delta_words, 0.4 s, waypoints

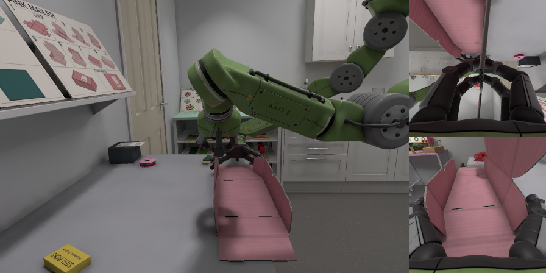R 105 309 895, -14 24 -96, -99 0 14, 126, tips 18 -92 135, 18 91 137, -18 92 137, -18 -92 137. L 36 159 635, 7 64 76, -99 -1 11, 0, tips 18 17 143, 18 4 142, -18 3 141, -18 16 144. Base. Camera 1215, -1 22 98, 100 4 0

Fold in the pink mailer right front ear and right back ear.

R left 1 down 1 near 1 tipaway 0t500519512i500481510m500482510r500520511 L down 8 near 1 tipright 1t501487494i500521485m500520486r500473487 B500500500
